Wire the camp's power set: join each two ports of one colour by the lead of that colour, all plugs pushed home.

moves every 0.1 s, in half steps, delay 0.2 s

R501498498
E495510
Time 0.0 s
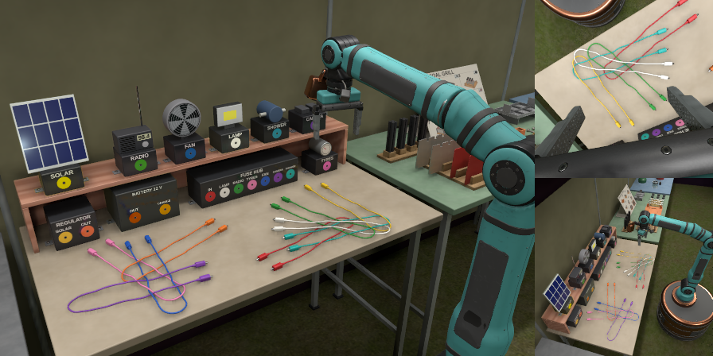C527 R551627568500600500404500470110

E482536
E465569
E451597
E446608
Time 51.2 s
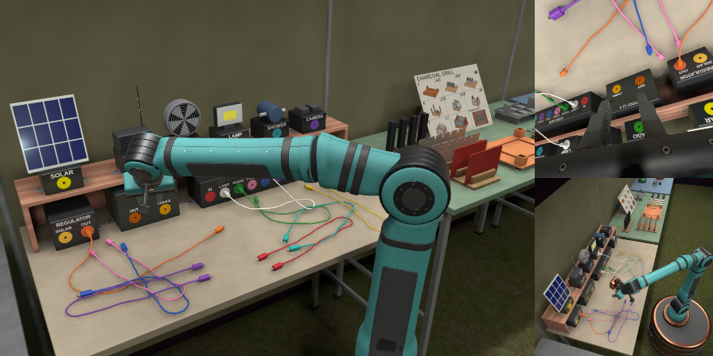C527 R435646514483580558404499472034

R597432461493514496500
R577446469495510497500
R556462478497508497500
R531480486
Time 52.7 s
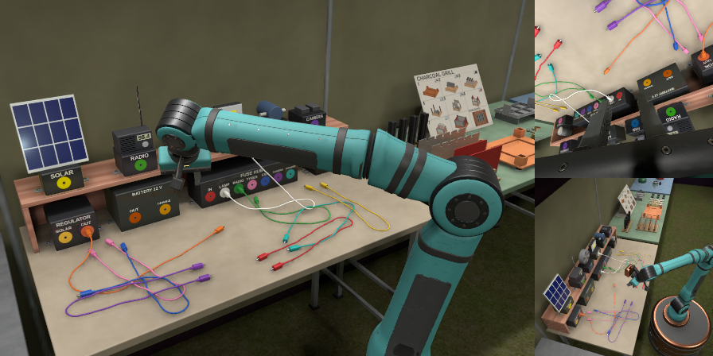C527 R455632506489583555402500481034

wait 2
R503506507502504500500
R503516519504510501500
R505536540506520501500
R505554558508530501500
R506570573510536499500
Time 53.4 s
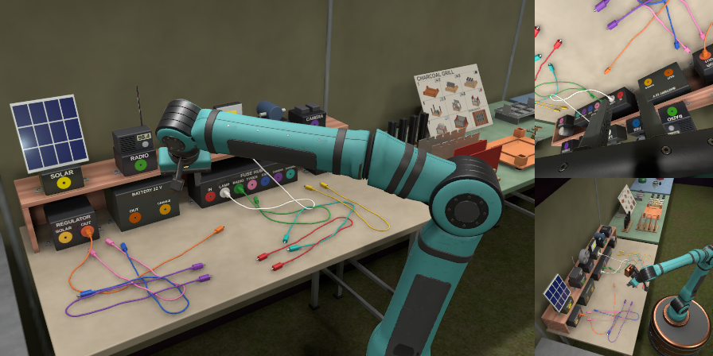C527 R455634508491582556401500485034

R505578583512540499500
R505582586512542498500
R506580586514544500500
R508582586514544497500
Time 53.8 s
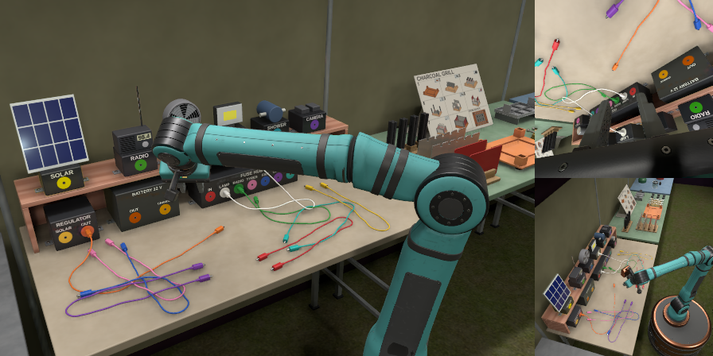C527 R456648522505578562400500509034

R507582586514544496500
R507582587513544495500
R507582588513544496500
R508584586511542496500
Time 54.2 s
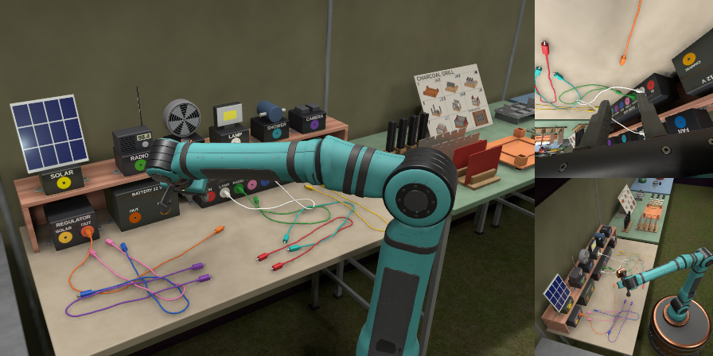C527 R457662537523574564406500534034

R511586585510540493500
R513588577508536494500
R514584566509528495500
R514568546505518497500
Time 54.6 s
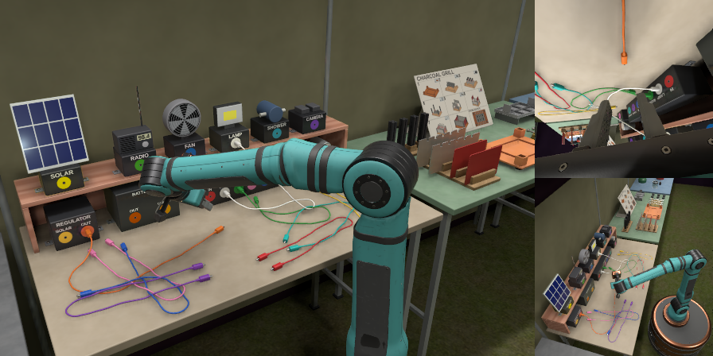C527 R458677552540569560417500556034

R511548529503510498500
R507526512
hold
hold
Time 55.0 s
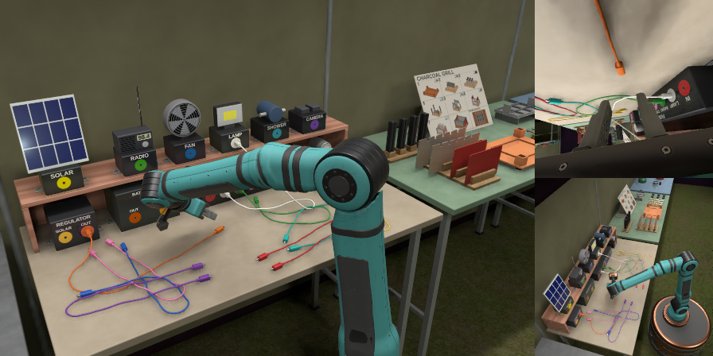C527 R459687558547567558422500562034

hold
R508506504
R513514510
R522530521
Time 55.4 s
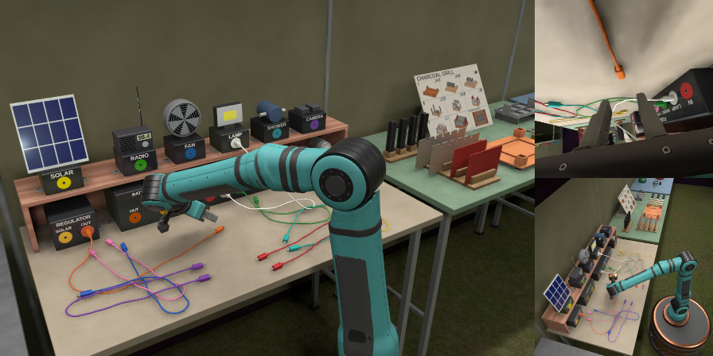C527 R460688559547567558422500563034

R527544530
R527552530500500503500
R522554524
R516544513
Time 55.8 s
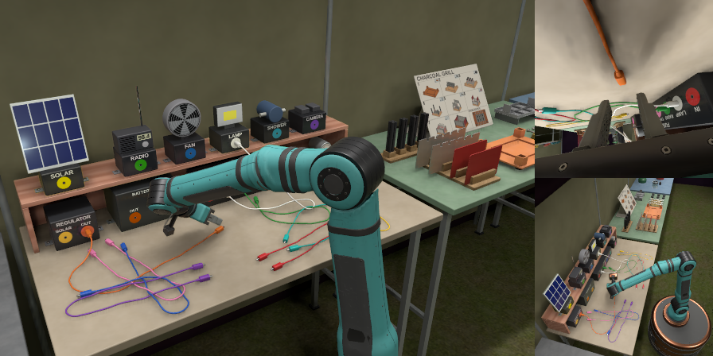C527 R464696564547567558422500563034

R508532504
R503518500
hold
R502500499
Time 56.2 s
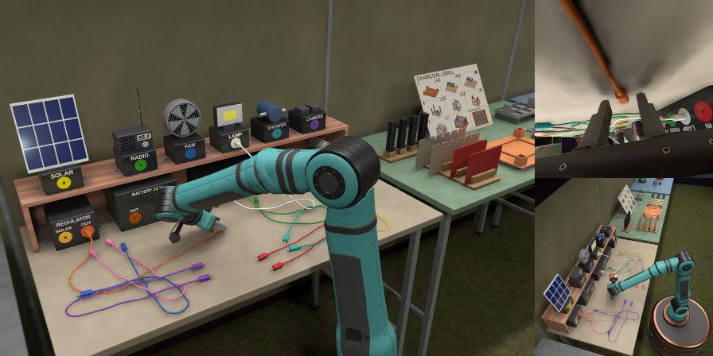C527 R465702565546567558422500563034

R502498499500500500466
hold
hold
hold
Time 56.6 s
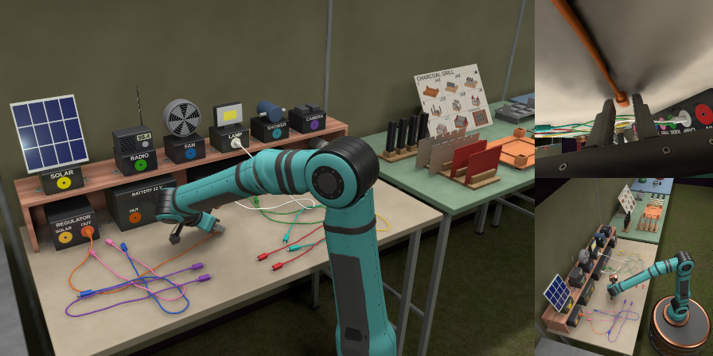C527 R465702565546567558422500563012

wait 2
R504482499
R502464499500498500500
R496438498500492500500
R489422499500484500500
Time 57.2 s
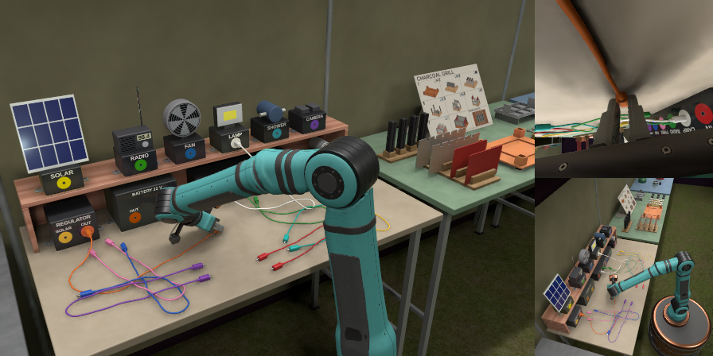C527 R465700565546567558422500562012

R478424497501474502500
R469438498501464502500
R462456497500458500500
R458472497500454500500
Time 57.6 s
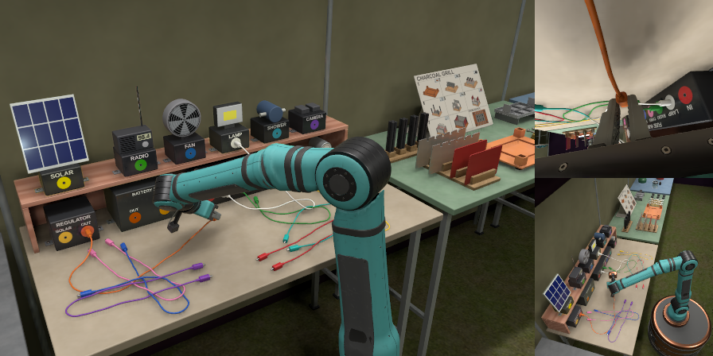C527 R461688565536567564413500549012

R458482497500452500500
R457488497501450502500
R456492497501450502500
R458494497499450502500
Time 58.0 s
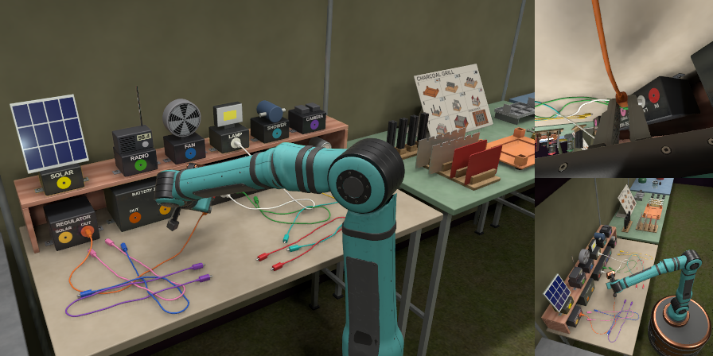C527 R453685565517567572403500523012

R458498496498450502500
R457502497498450502500
R456506496500452502500
R456508495500452500500
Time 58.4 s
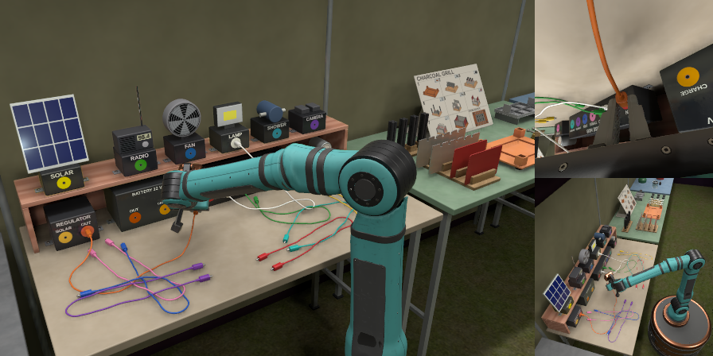C527 R445685564496568573400500494012

R456512496500452500500
R456514499500452502500
R453518507500454502500
R450522518499458502500
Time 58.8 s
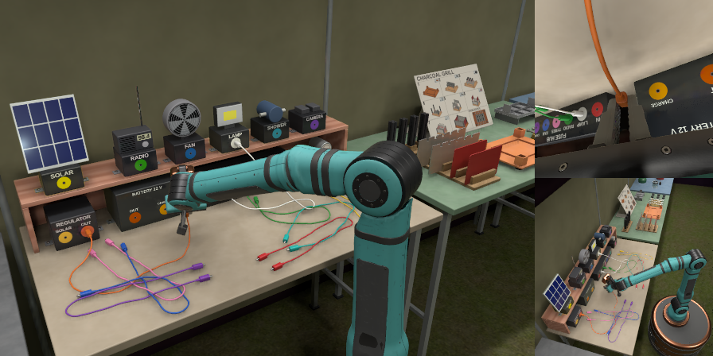C527 R438687564478568570405500470012

R446526535500466500500
R445526547500474500500
R455522551
R469516542499492502500
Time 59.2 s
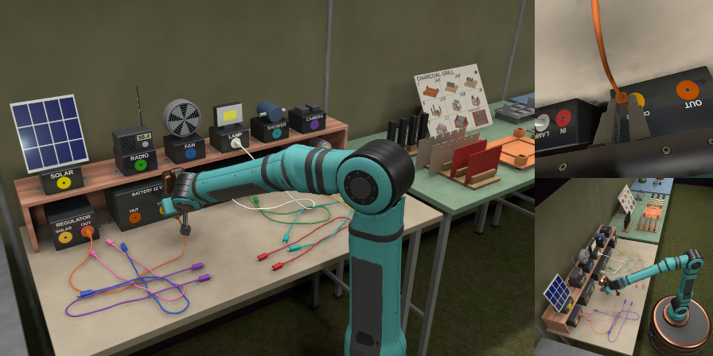C527 R429692569464568563413500451012

R485508526
hold
hold
hold
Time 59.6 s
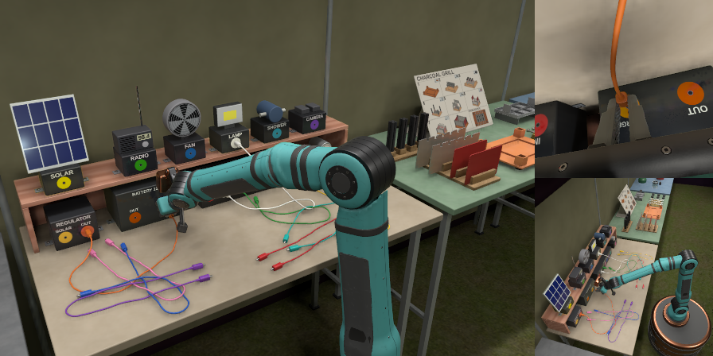C527 R425694575461568562415499448012

R496498507501500498500
R491498515
R486498519
R487496520
R487494520502500501500
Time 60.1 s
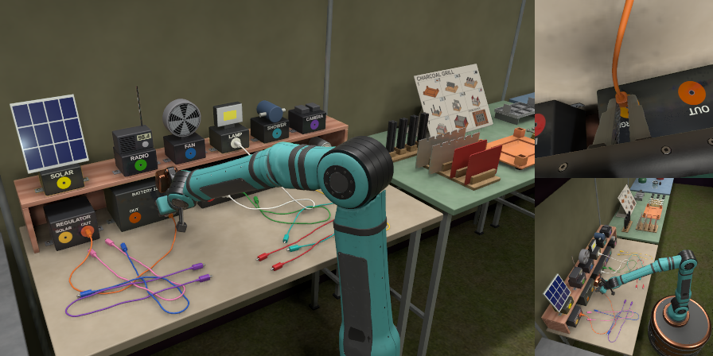C527 R423695577462569562415500448012

R488496523
R485500524505500503500
R483502527507500504500
R485504524507498504500
